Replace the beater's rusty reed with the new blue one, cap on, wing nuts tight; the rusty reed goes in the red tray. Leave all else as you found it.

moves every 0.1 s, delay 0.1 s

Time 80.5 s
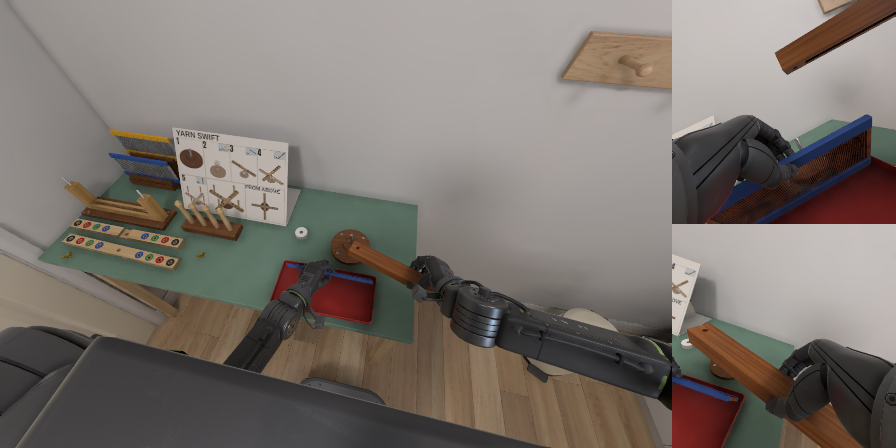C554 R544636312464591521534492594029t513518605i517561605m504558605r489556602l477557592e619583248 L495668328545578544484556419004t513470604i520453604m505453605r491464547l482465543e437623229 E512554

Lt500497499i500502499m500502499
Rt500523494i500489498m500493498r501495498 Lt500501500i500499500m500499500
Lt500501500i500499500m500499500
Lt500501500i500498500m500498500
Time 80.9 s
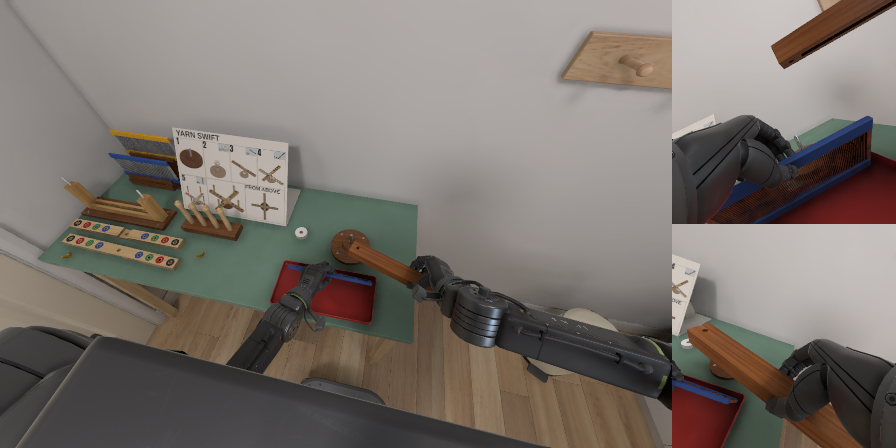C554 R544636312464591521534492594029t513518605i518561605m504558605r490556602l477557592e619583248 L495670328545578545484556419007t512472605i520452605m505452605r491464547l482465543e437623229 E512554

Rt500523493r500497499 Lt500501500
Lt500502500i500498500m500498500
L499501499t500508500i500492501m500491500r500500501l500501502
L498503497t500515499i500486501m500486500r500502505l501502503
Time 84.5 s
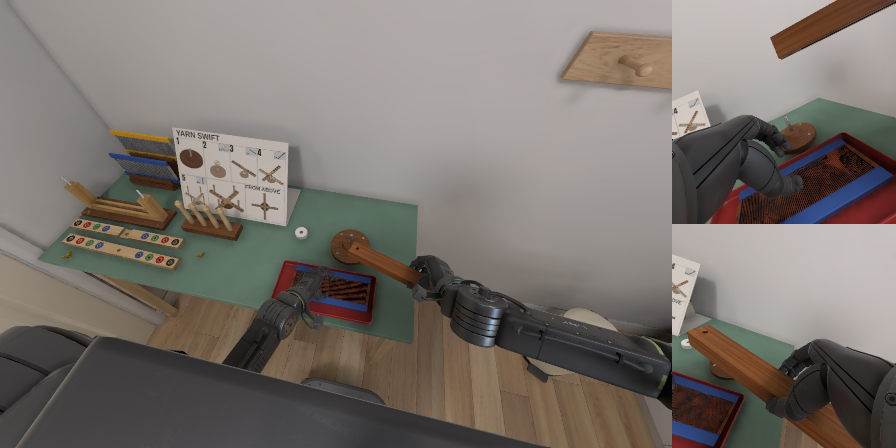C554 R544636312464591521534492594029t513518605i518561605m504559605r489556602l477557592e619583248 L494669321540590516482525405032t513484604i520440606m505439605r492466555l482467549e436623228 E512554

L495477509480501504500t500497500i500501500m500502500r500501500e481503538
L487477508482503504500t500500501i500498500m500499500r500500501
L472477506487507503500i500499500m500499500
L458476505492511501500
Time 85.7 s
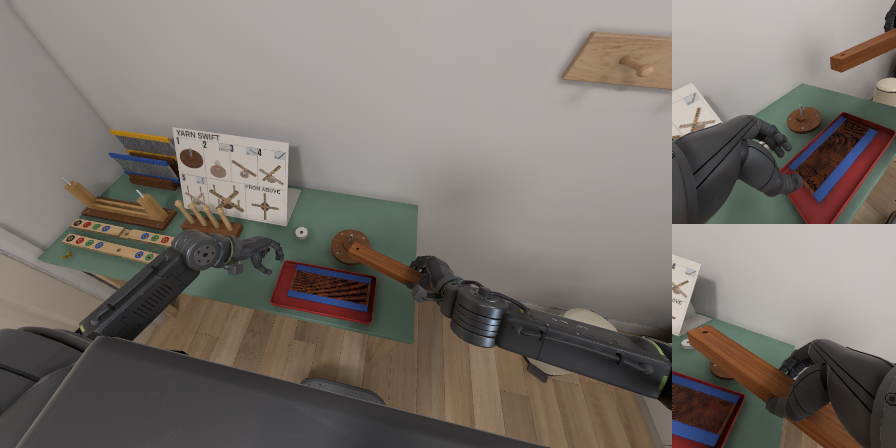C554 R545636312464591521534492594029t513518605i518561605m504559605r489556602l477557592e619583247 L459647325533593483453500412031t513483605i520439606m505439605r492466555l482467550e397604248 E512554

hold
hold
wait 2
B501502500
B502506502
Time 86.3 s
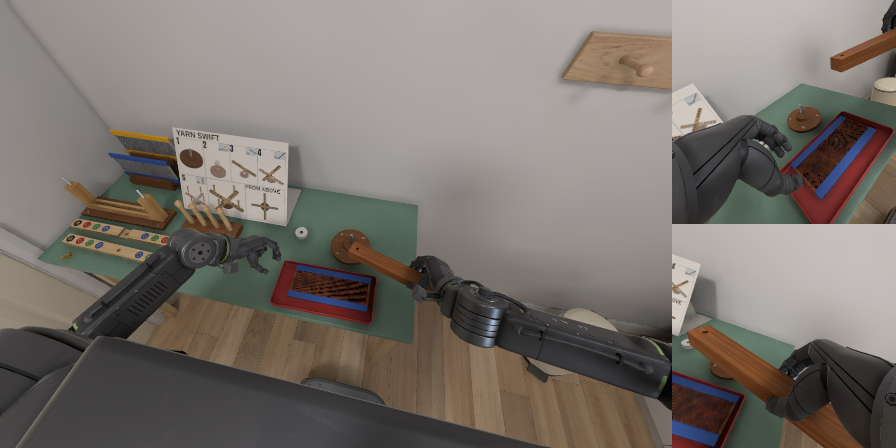C554 R544636312464591521534492594029t513518605i518561605m504559605r489556602l477557592e619583248 L458647325533593482452500412031t513483605i520439606m505439605r492466555l482467550e395603249 E512554

L499500500 B505512504
B508520506
B511527508
B513533510
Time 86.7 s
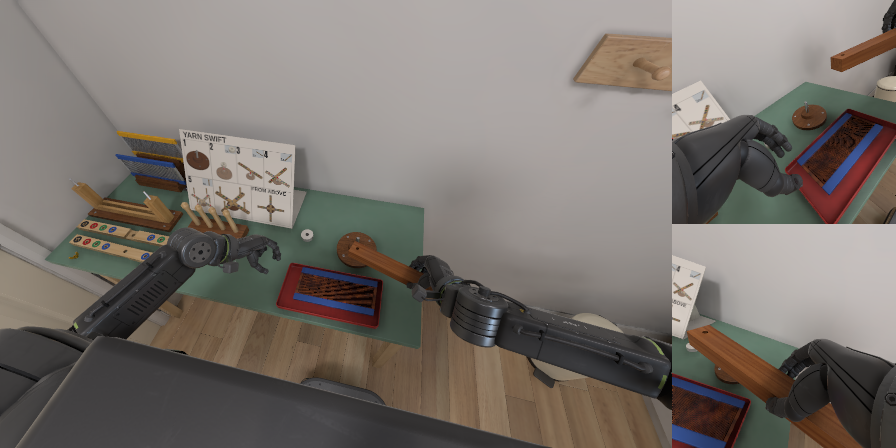C554 R544636312463591521534492594029t513518605i518561605m504559605r489556602l477557592e619583247 L458646326532593483452500412031t513483605i520439606m505439605r492466555l482467550e395603249 E512554

B516538512
B518544514
B520549515
B521554516
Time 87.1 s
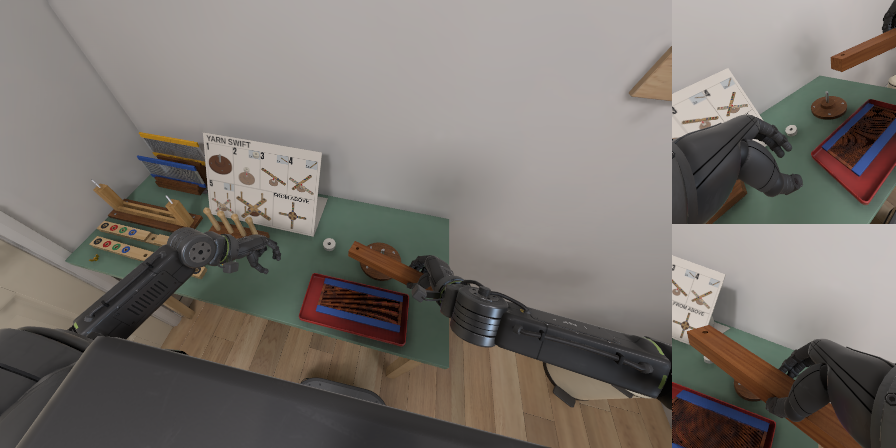C554 R544636312464591521534492594029t513518605i518561605m504559605r489556602l477557592e618583248 L458647326532593482452500412031t513483605i520439606m505439605r492466555l482467550e394603249 E512554

B523558517
B524561519
B525564520
B526566520
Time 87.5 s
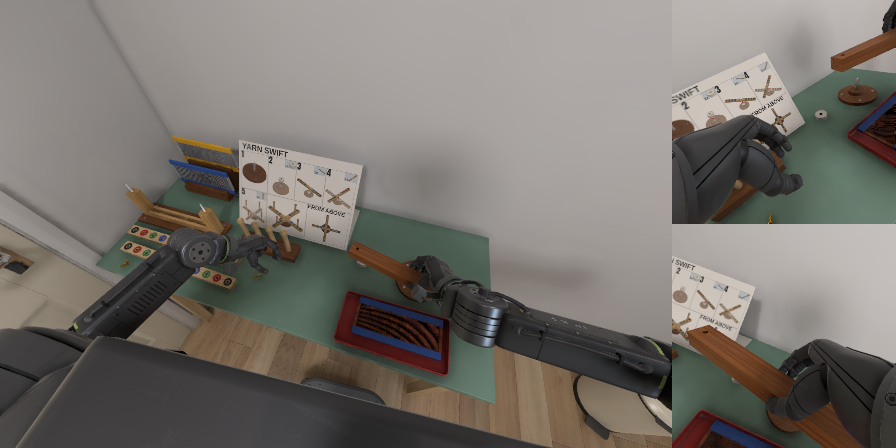C554 R544636312464591521534492594029t513518605i518561605m504559605r489556602l477557592e622583244 L458647326532593482452500412031t513483605i520439606m505439605r492466555l482467550e398603247 E512554

B527567520
B526568521
B526568521
B526566520
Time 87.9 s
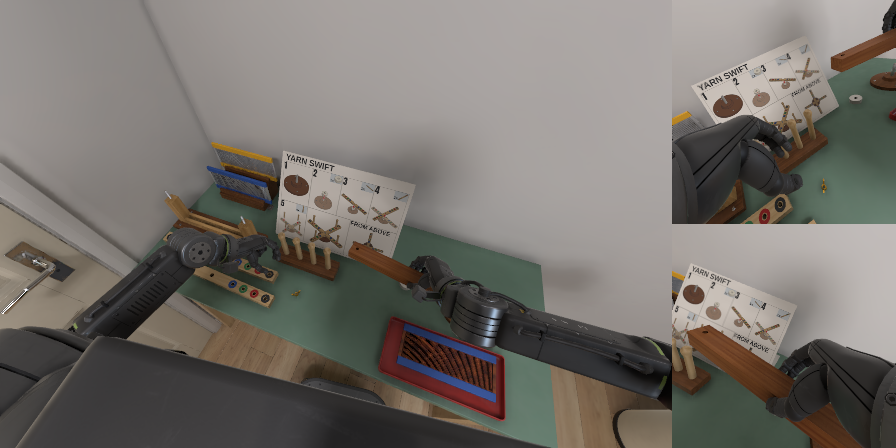C554 R544636311464591520534492594029t513518605i518561605m504559605r489556602l477557592e622583244 L458647325533593482452500412031t513483605i520439606m505439605r492466555l482467550e398603247 E512554

B526564519
B525562519
Ri499488497m500492497r501497500 B523560518
B522556517
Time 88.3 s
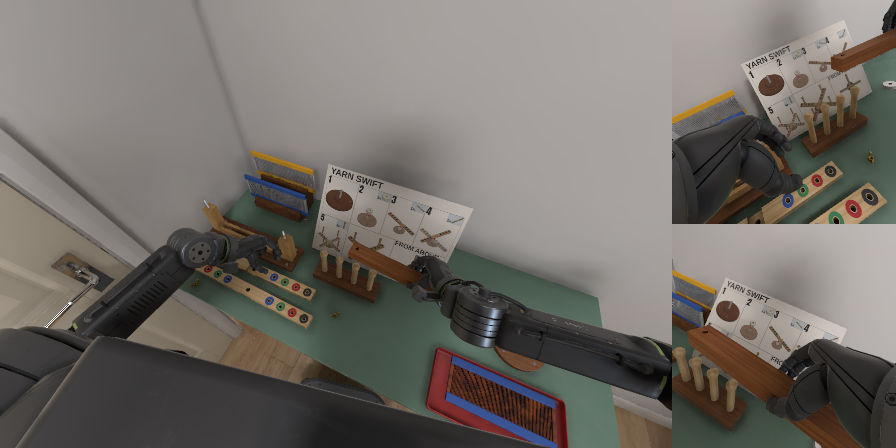C554 R545636311464591520534492594029t513518605i518561605m504559605r489556602l477557592e622583244 L458647325533593482452500412031t513483605i520439606m505439605r492466555l482467550e398603247 E512554

B521551516
B519546515
L502499498500500500500 B516542513
B514536510
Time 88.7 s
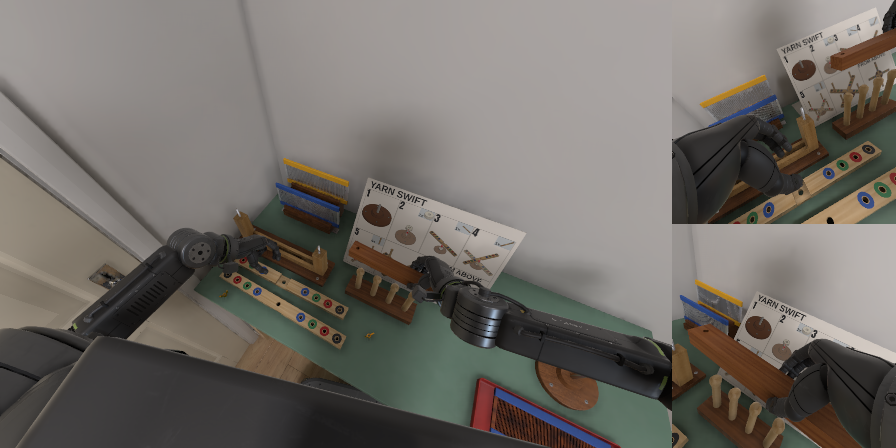C554 R545636311464591520534492594029t513518605i517561605m503559605r490556603l477557592e620583247 L458647325533593482452500412031t513483605i520439606m505439605r492466555l482467550e396603248 E512554

B512529508
B509522507
B506516505
B504509503
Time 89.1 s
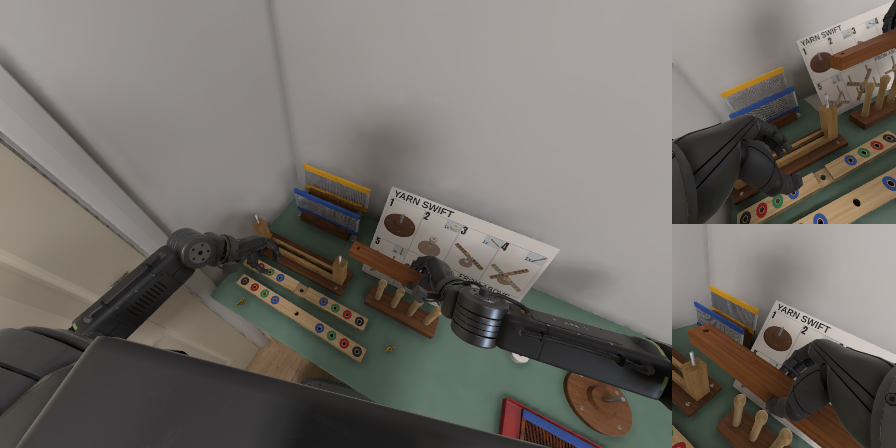C554 R545636311464591520534492594029t513518605i517561605m503559605r490556603l477557592e621583246 L459647325533593482452500412031t513483605i520439606m505439605r492466555l482467550e397603247 E512554

L502498498
hold
hold
hold
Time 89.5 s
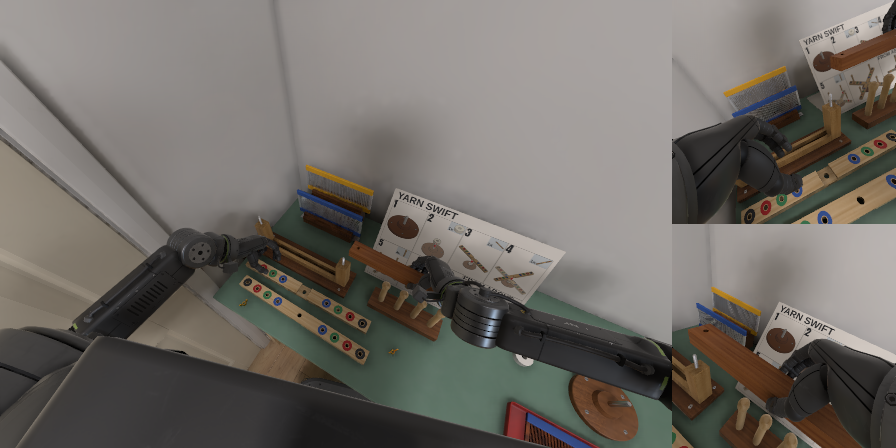C554 R545636311464591521534492594029t513518605i517561605m503559605r490556603l477557592e619583247 L458647325533593482452500412031t513483605i520439606m505439605r492466555l482467550e395603248 E512554

hold
L503501506
L509502514501500501500
L517504528502500503500
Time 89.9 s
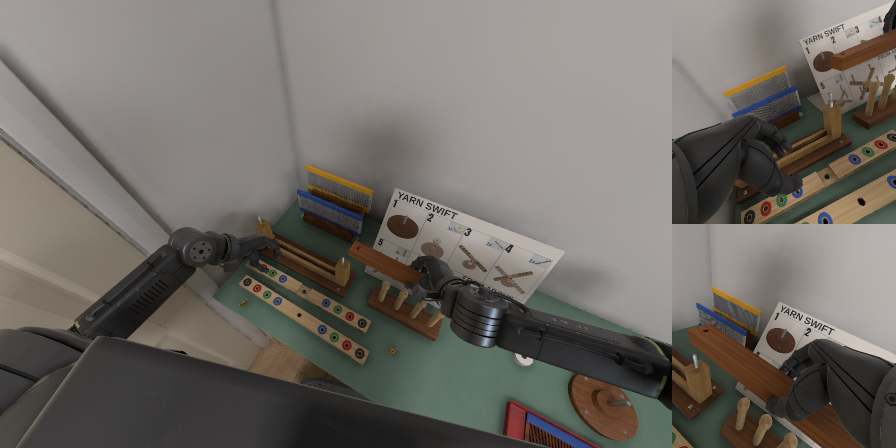C554 R545636312464591521534492594029t513518605i517561605m503559605r490556603l477557592e619583247 L459647327533593482452500412031t513483605i520439606m505439605r492466555l482467550e396603249 E512554

L525505539502500504500
L530504549503500505500
L532502553503500505500
L533500555503500505500
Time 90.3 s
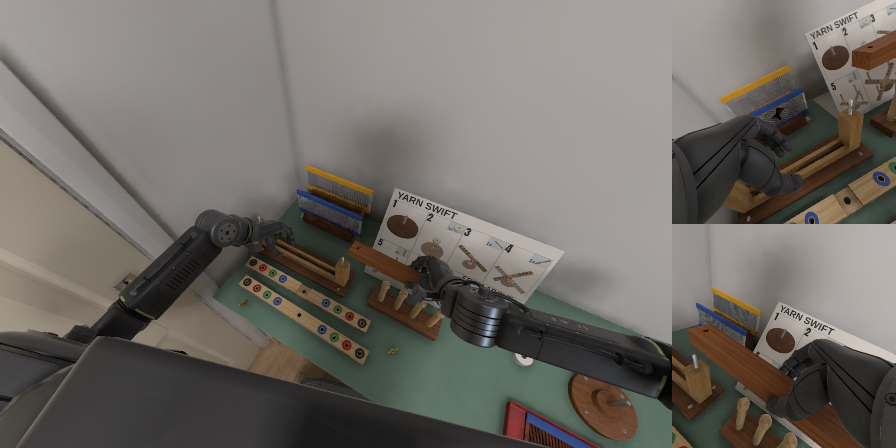C554 R544636312464591521534492594029t513518605i517561605m503559605r490556603l477557592e619583247 L467649341528595484452500412031t513483605i520439606m505439605r492466555l482467550e404609261 E512554

Rt501522494r500496499 L533499556503500505500
L534500555504500505500
L534502555504499504500
L533505555504499505500
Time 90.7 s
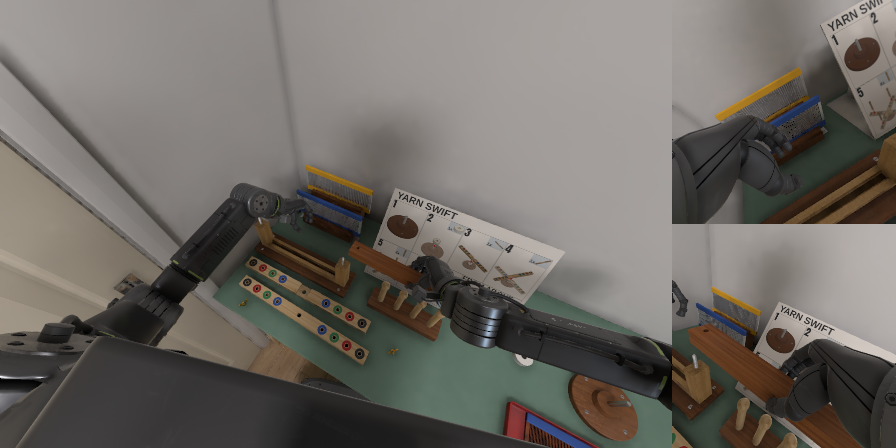C554 R544636311464591521534492594029t513518605i517561605m503558605r490556603l477557592e619583247 L480650363522597487452499413031t513483605i520439606m505439605r492466555l482467550e422611283 E512554

L532507555504499505500
L530509551504500505500
L527510545504500504500
L520509532503500503500
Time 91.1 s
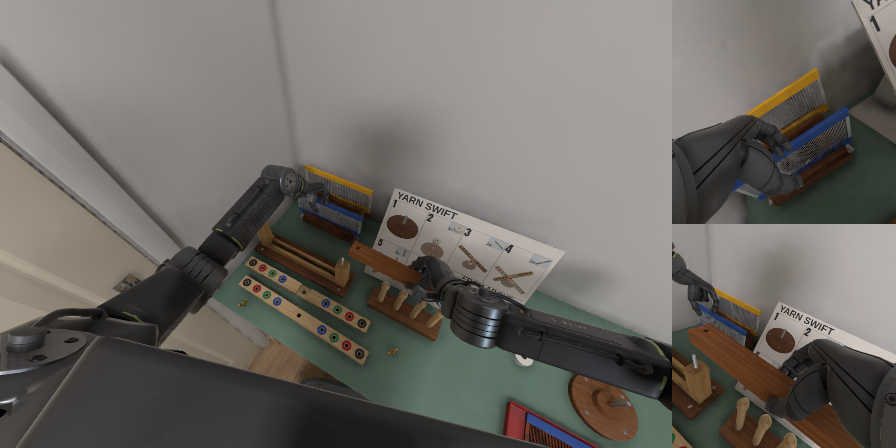C554 R544636311464591521534492594029t513518605i517561605m503558605r490556603l477557592e619583247 L490653382517598490452499413031t513483605i520439606m505439605r492466555l482467550e440604299 E512554

L512507520
L505504509
L501502502501499501500
hold
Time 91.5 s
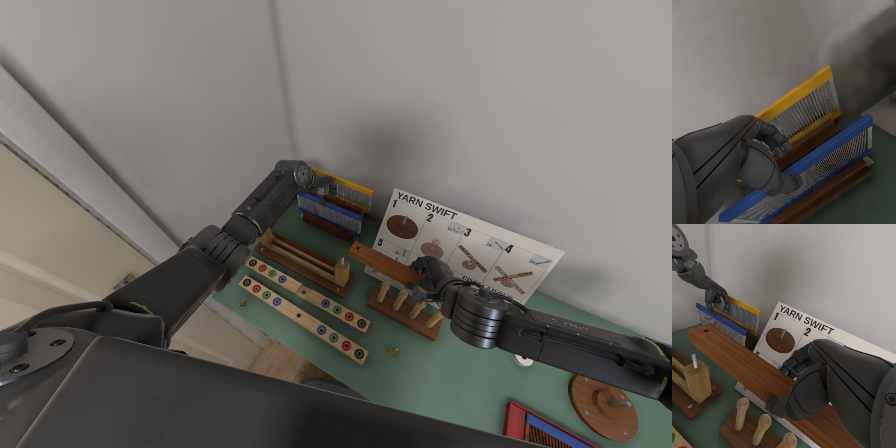C554 R544636311464591521534492594029t513518605i517561605m503558605r490556603l477557592e619583247 L493655387516598491452500412031t513483605i520439606m505439605r492466555l482467550e446601303 E512554

L499499499
hold
L500500499t500495500i500504500m500503500
L500504499i500505500m500505500
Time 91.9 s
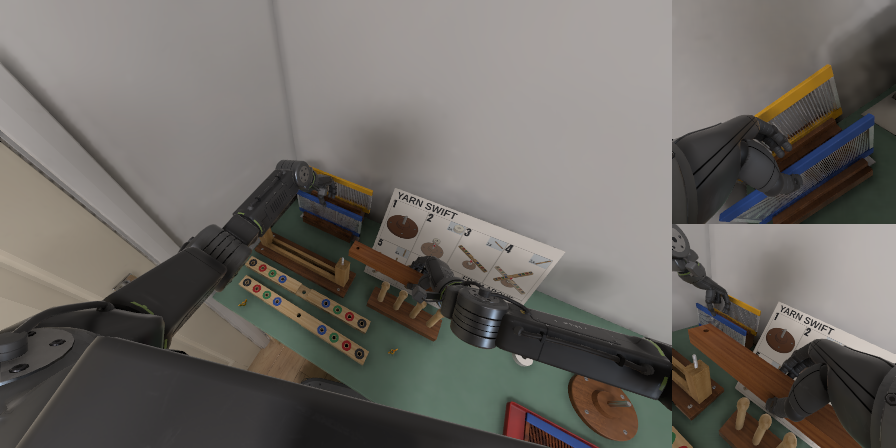C554 R544636311464591521534492594029t513518605i517561605m503558605r490556603l477557592e619583247 L493656388515598491452500412030t513482605i520440606m505439605r492466555l482467550e447600303 E512554

L499509498501500500500t500498500i500501500m500501500
L499512498t500493498i500503499m500502499
L499513498t500499500i500501500m500502500
L500509499t500496499i500503500m500503500
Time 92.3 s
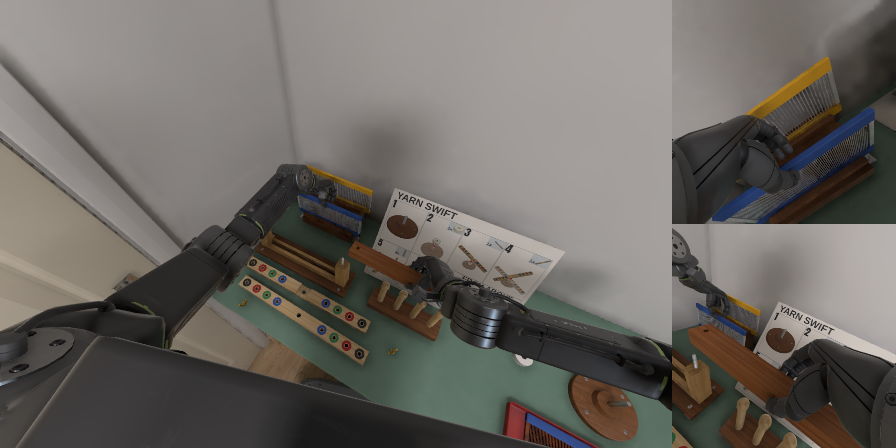C554 R544636311464591521534492594029t513518605i517561605m503558605r490556603l477557592e619583247 L493659388515598492452500412020t513476604i520444605m505443605r492466555l482467550e448601303 E512554

Rt500523493r500496499 Lt501492498i499505499m500504499r500500498l501500498
Lt500501500i500499500m500500501r500500501l500501501
Li500498501m500499501r500500501l500500501
L499499498t499502501i501501500m500501500l500500501
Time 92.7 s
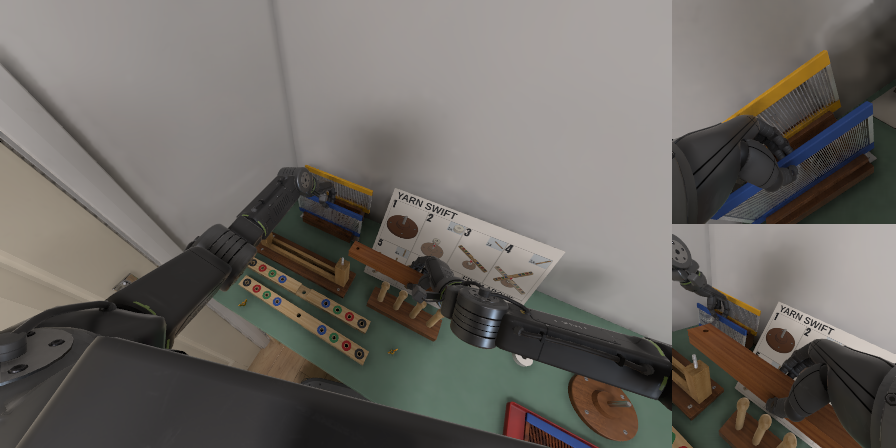C554 R544636311464591521534492594029t512518605i517561605m503558605r489556603l477557592e619583247 L493661388515599492452500412017t513474604i520445605m505445606r492466556l482467550e449600303 E512554

Lt500497501i500505500m500506500
Li500506500
Lt500495500i500505500m500505500
Lt500494500i500506500m500506500
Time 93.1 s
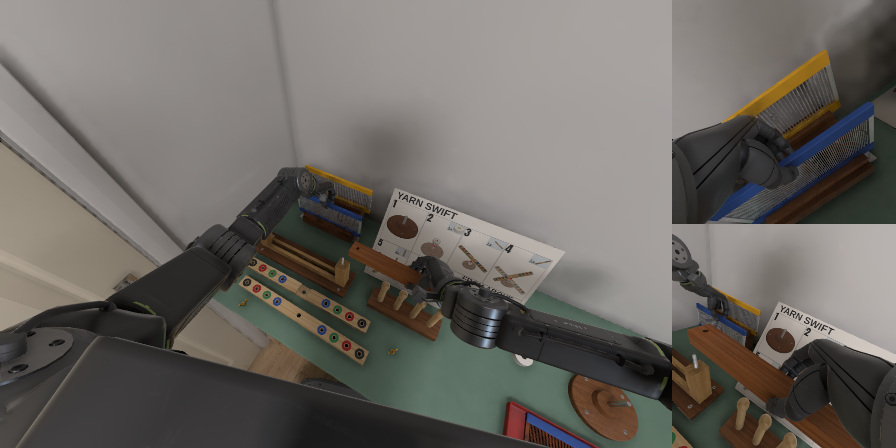C554 R544636311464591521534492594029t512518605i517561605m503558605r489556603l477557592e619583247 L493661388515599492452500412009t513472605i520450606m505450606r492466556l482467550e449600303 E512554

Lt500496500i500506500m500506500
Lt500496499i499502499m500501499
Lt501490496i499503498m500502497r500500499l500500499
Lt501485494i499505497m500504496r500500497l500500498
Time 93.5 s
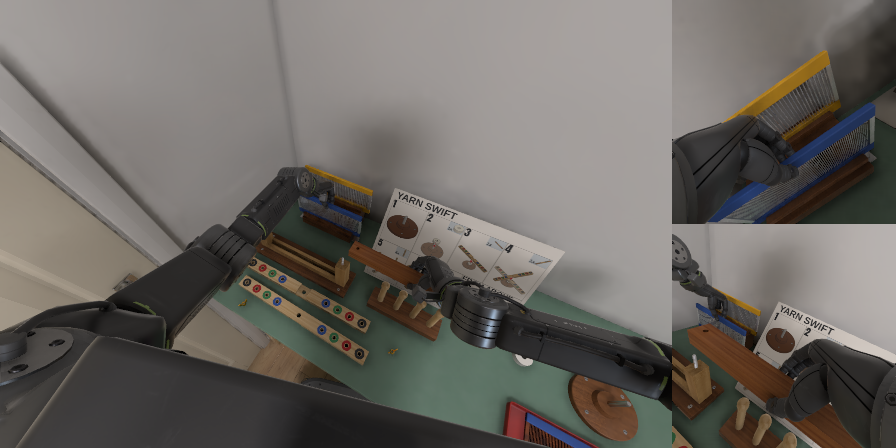C554 R544636311464591521534492594029t512518605i517561605m503558605r489556603l477557592e619583247 L493661388515599492452500412006t513471605i520453606m505452606r492466556l482467550e449600303 E512554

Lt501485494i499507497m499506497l501500498
Lm499507497r500500497l501499498
Lt501487495l501499498
Lr500500498l500500498
hold
Lr500500498l500500498
hold
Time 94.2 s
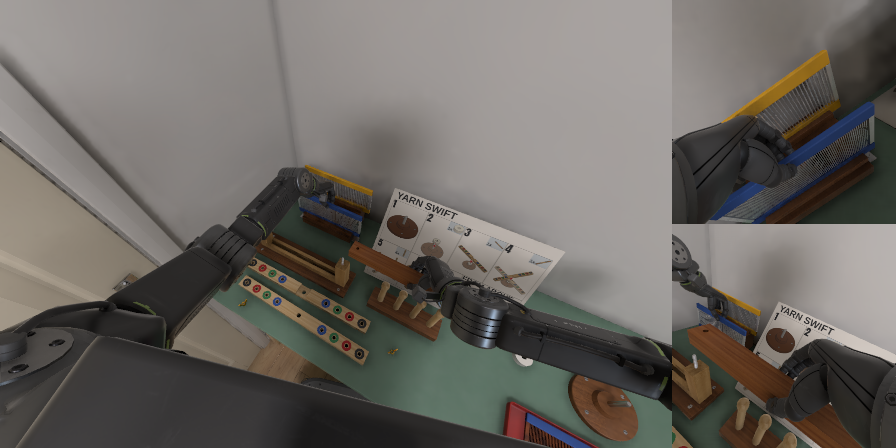C554 R544636311464591521534492594029t512518605i517561605m503558605r489556603l477557592e619583247 L493661388515599492452500412004t513469604i521453605m505452605r492466550l482466545e449600303 E512554

Lr500500498l500499498
hold
L499498498
Lr500499499l500499499
hold
L499498498
hold
Li498508497r500499499
hold
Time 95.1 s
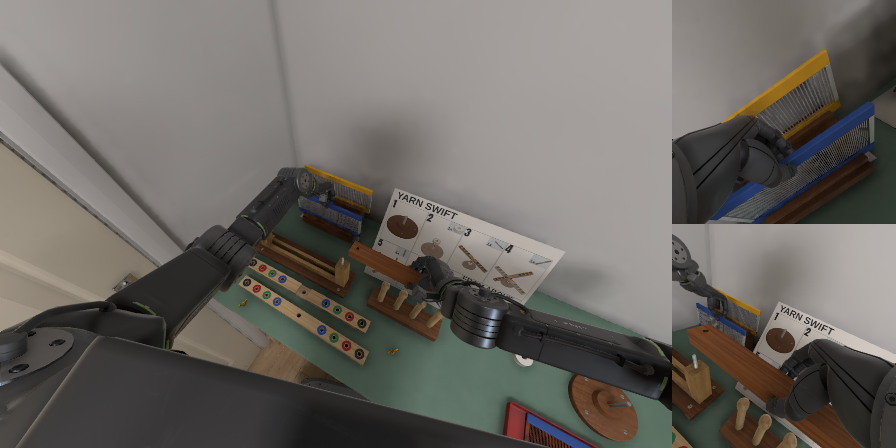C554 R544636311464591521534492594029t512518605i517561605m503558605r489556603l477557592e619583247 L493661387515599492452500412004t513469604i521453605m505452605r492465548l482465543e449601303 E512554

L499495498
L499490498
L499485498
L500482499
L500484498
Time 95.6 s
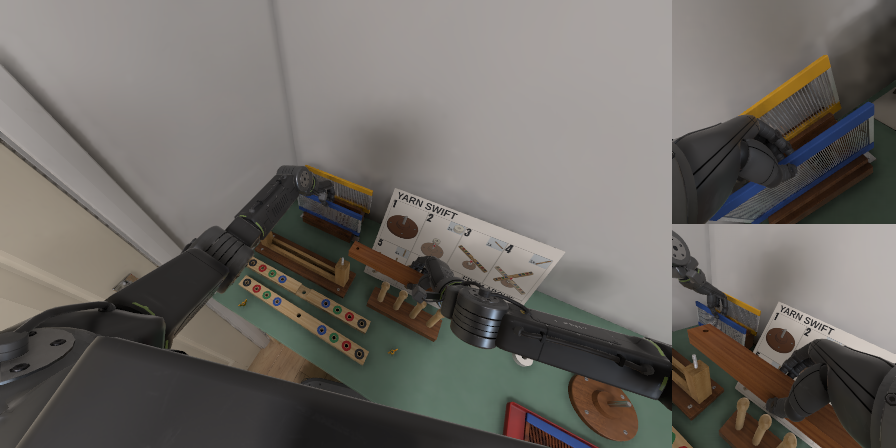C554 R544636311464591521534492594029t512518605i517561605m503558605r489556603l477557592e619583247 L493658387515599492452500412004t513470604i520453605m505452605r492465547l482465543e447601303 E512554

hold
L499495498
hold
hold
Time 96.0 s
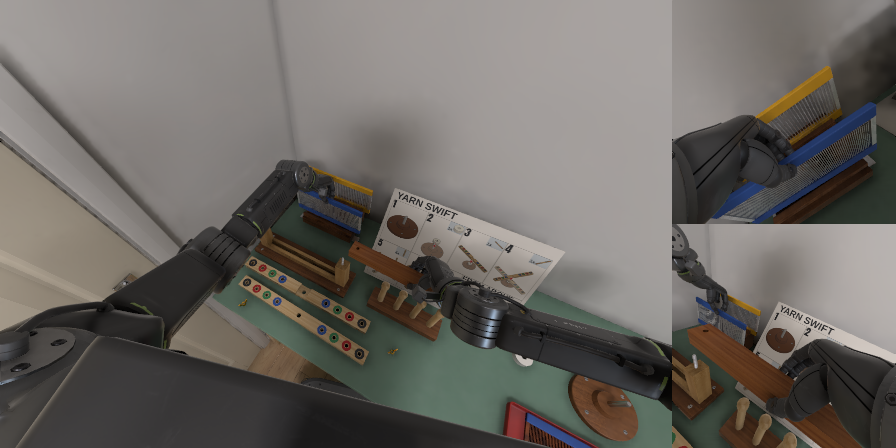C554 R544636311464591521534492594029t512518605i517561605m503558605r489556603l477557592e619583247 L493655387515599492452500412004t512470604i520453605m505452605r492465547l482465543e446601303 E512554

hold
L496499494
L493499488
L487500477
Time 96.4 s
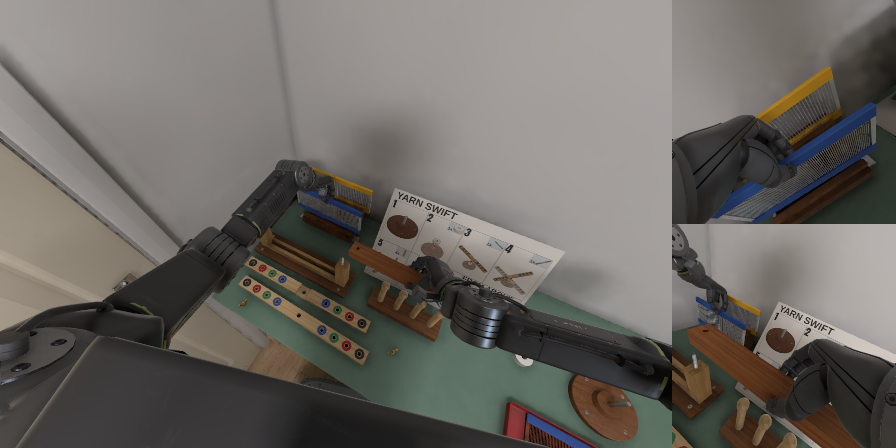C554 R544636311464591521534492594029t512518605i517561605m503558605r489556603l477557592e619583247 L493655386515599492452500412004t512470604i520453605m505452605r492465547l482465543e444602301 E512554

L482500467501500499500
L478500460
L476500457
L476501458500499499500
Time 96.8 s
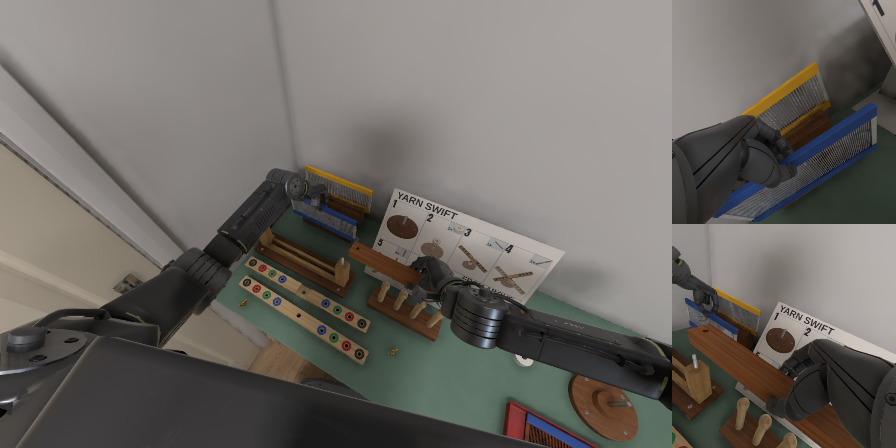C554 R544636311464591520534492594029t512518605i517561605m503558605r489556603l477557592e619583247 L487655376516599493452502412004t512470604i520453605m505452605r492465547l482465543e432610290 E512554

L478501460
L482501468t503486495r499499500
L488501477500500500500
L493500487
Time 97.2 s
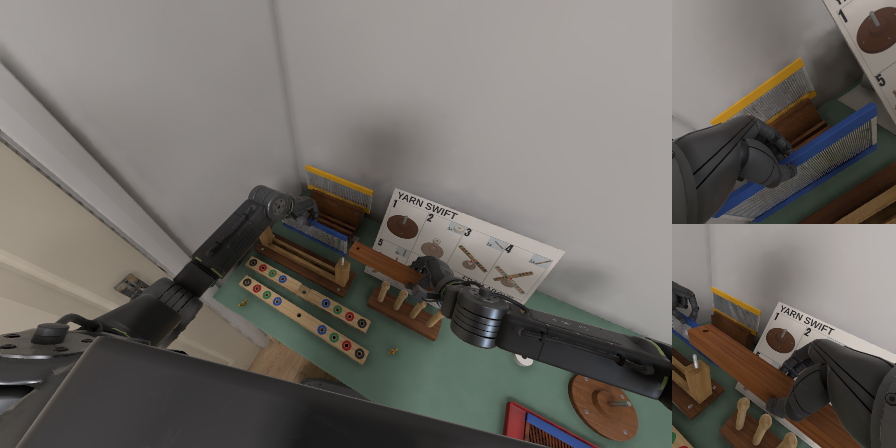C554 R544636311464591521534492594029t512518605i517561605m503558605r489556603l477557592e619583247 L480655364516599494453502412004t513470604i520453605m505452605r492465547l482465543e424612282 E512554

hold
hold
hold
hold
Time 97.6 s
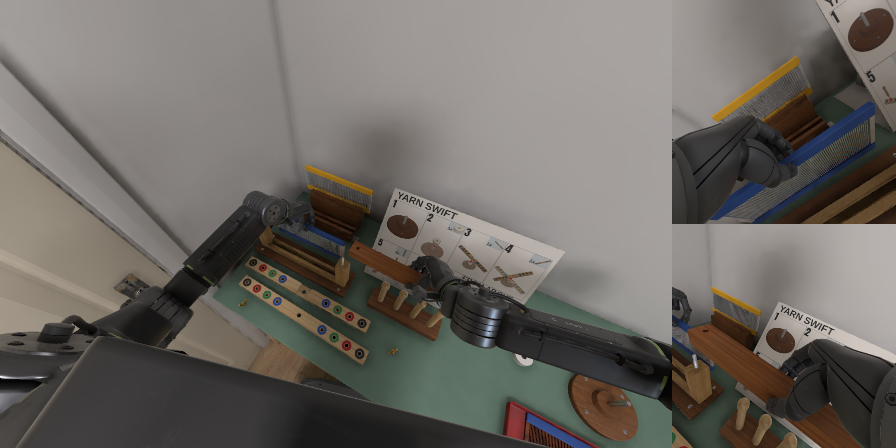C554 R544636311464591521534492594029t512518605i517561605m503558605r489556603l477557592e619583247 L479656361516599494453502412004t513470604i520453605m505453605r491464547l482465543e422613279 E512554

hold
L500499499
L500500500
hold
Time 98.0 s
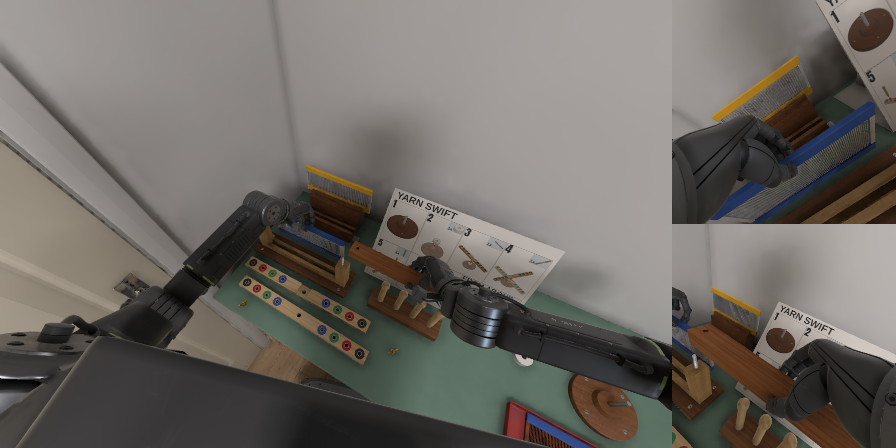C554 R544636311464591521534492594029t512518605i517561605m503558605r489556603l477557592e619583247 L479656361516599494453502412004t513470604i520453605m505453605r491464547l482465543e422613279 E512554

hold
hold
L497499494
L495499489500501500500
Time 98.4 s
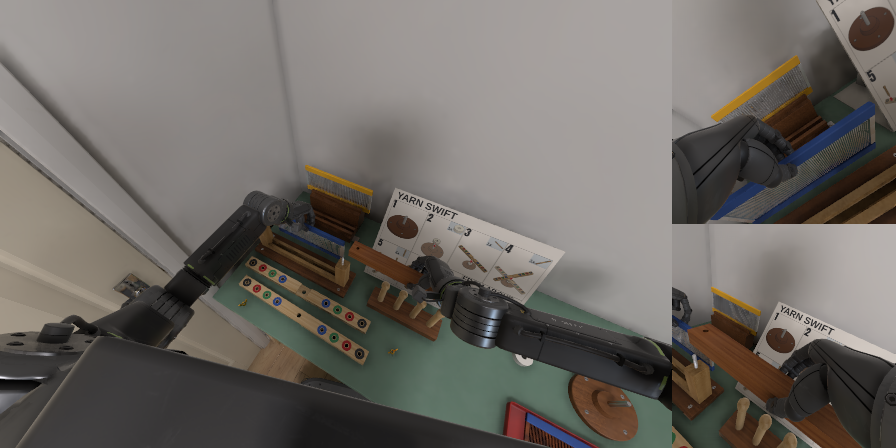C554 R544636311464591521534492594029t512518605i517561605m503558605r489556603l477557592e619583247 L479656361516599494453502412004t513470604i520453605m505453605r491464547l482465543e422613279 E512554

L492499484
L491500482500501501500
L490500481
L490501481
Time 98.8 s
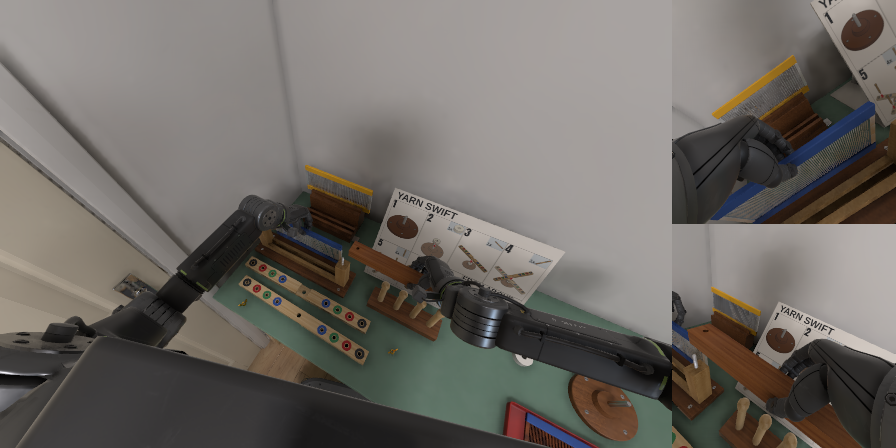C554 R544636311464591521534492594029t512518605i517561605m503558605r489556603l477557592e619583247 L477656357516599494453502412004t513470604i520453605m505453605r491464547l482465543e419613276 E512554

L491501483
L492500485
L495500490
hold
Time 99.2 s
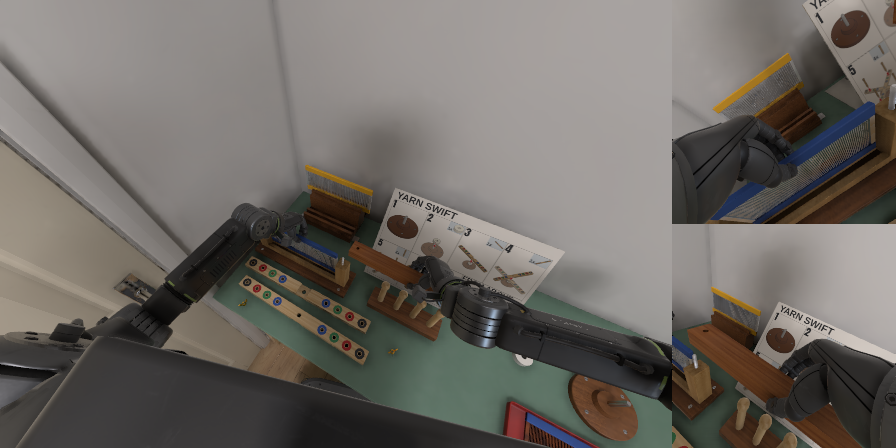C554 R544636311464591521534492594029t512518605i517561605m503558605r489556603l477557592e619583247 L473657351515599494452502412004t513470604i520453605m505453605r491464547l482465543e414613270 E512554

hold
hold
hold
L500499499500501499500
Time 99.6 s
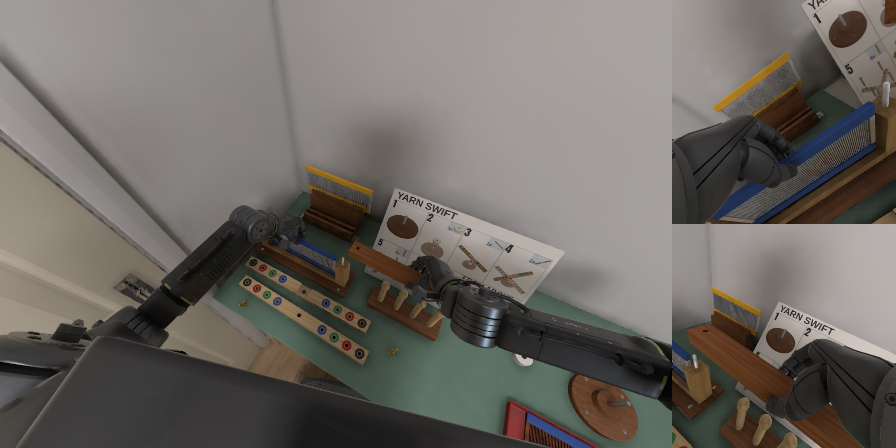C554 R544636311464591521534492594029t512518605i517561605m503558605r489556603l477557592e619583247 L473657350515599494452502412004t513470604i520453605m505453605r491464547l482465543e414613270 E512554

L499500499500501498500
L499502499
L500504498
L500505498t501486495i498508497m500505498
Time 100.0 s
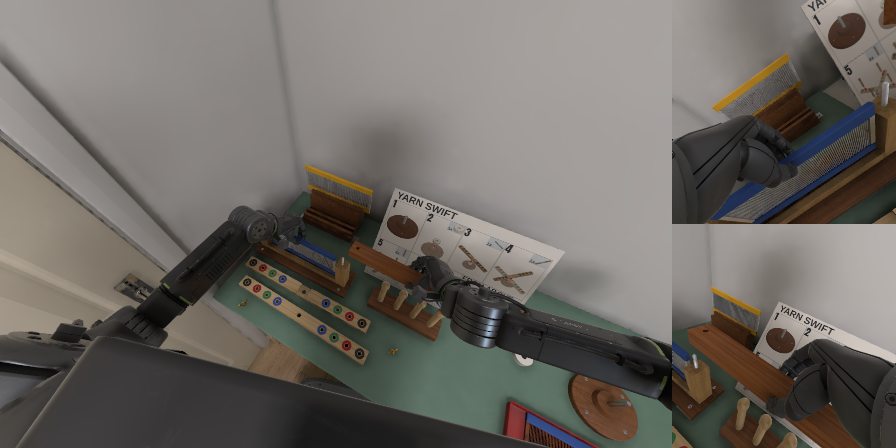C554 R544636311464591521534492594029t512518605i517561605m503558605r489556603l477557592e619583247 L473657350517598494452502413004t513470604i520453605m505453605r491464547l482465543e414613270 E512554

L500505498
L500505499
L500506499
L500506499
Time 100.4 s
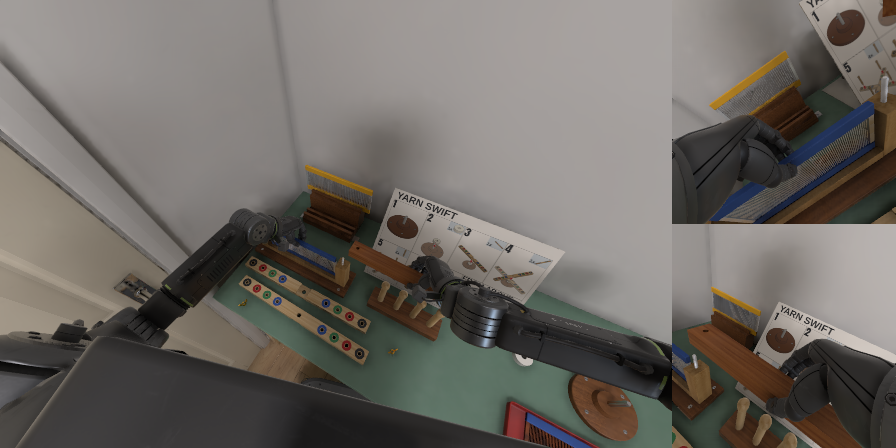C554 R544636311464591521534492594029t512518605i517561605m503558605r489556603l477557592e619583247 L473660350517598493452502413004t513470604i520453605m505452605r491464547l482465543e414613270 E512554

L499505499
L499503499
hold
L500499499
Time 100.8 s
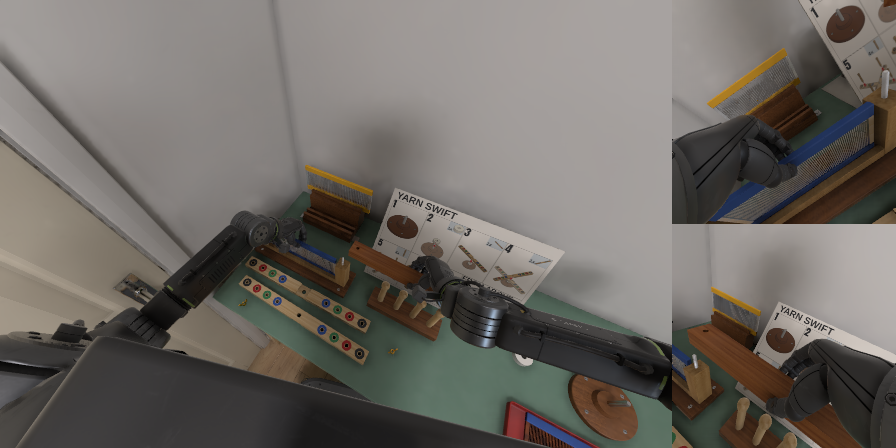C554 R544636312464591521534492594029t512518605i517561605m503558605r489556603l477557592e619583247 L473661350517598494452503413004t513470604i520453605m505452605r491464547l482465543e415613270 E512554

hold
hold
hold
hold
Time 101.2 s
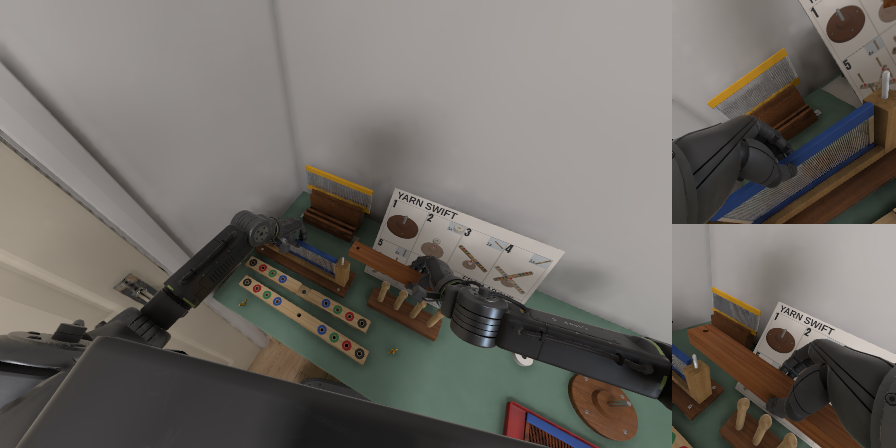C554 R544636311464591521534492594029t512518605i517561605m503558605r489556603l477557592e619583247 L473661350517598494452503412004t513470604i520453605m505452605r491464547l482465543e415613270 E512554

Ri501489497m501493498
Lt501492498i499505499m500503499
Lt500499500i500501500m500501500
Lt500501500i500499500m500499500
L499500499t500501500i500498500m500498500
Lt500502500i500498500m500497500
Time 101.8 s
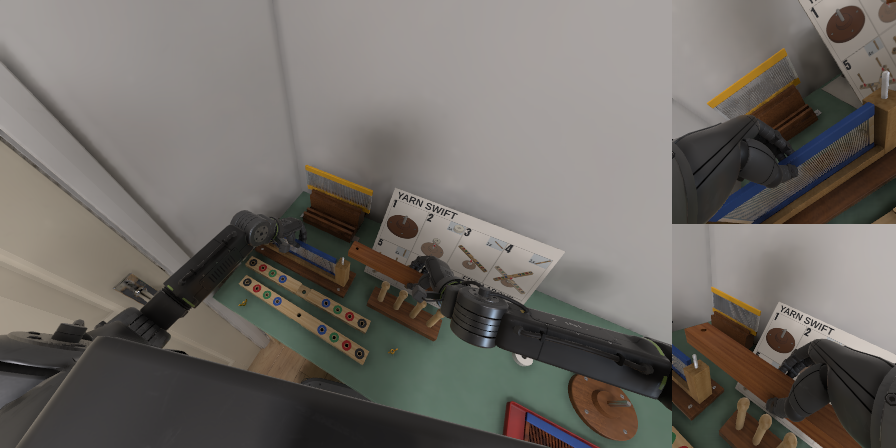C554 R544636312464591521534492594029t512518605i518561605m504559605r489556603l477557592e619583247 L473661350517598494452503413008t513472605i520451606m506451605r491464547l482465543e415613270 E512554

Lt500502500i500497500m500497500
Lt500506500i500493500m500493500r500501502l500501501
Lr500501503l500502504
Lr501503504l500501503
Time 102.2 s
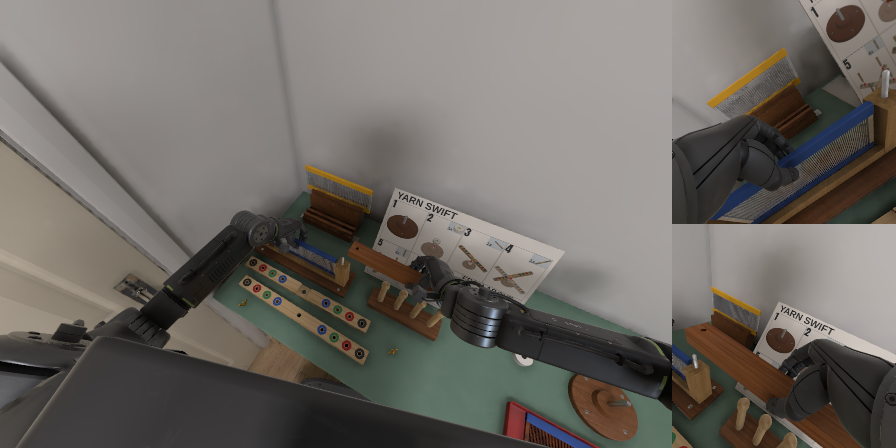C554 R544636311464591521534492594029t512518605i518561605m504559605r489556603l477557592e619583247 L473661350517598494452502413017t512475605i520446606m506446605r491465548l481465543e415613270 E512554

Lr500501505l501501504
Ll501501503
Lr500499503l501501503
R497499500 L500497499r500500502
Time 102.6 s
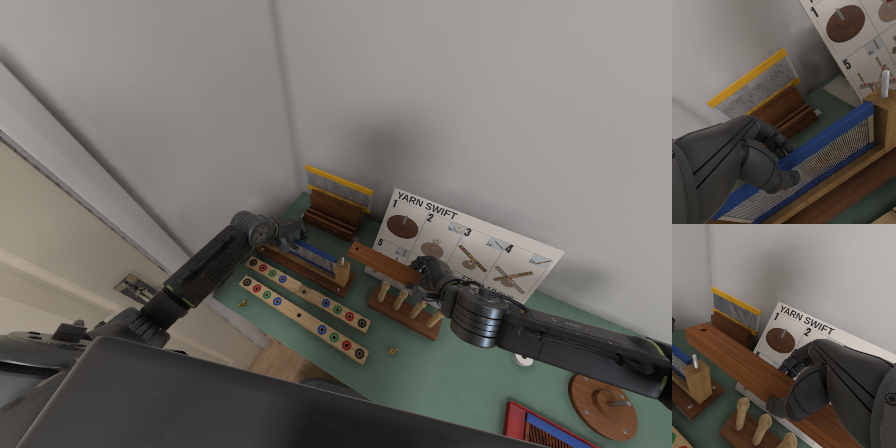C554 R544636311464591521534492594029t512518605i518561605m504559605r489556603l477557592e619583247 L473661350517598494452502413022t512478605i520444606m506443605r491466554l482467549e415613270 E512554

R491500504 L500493499l500500501
R480501510t502523494r500495498 L497486497501498500500l500500501
R467503518 L492480493502496500500
R455504523500499500500e466522540 L484479487504492500500
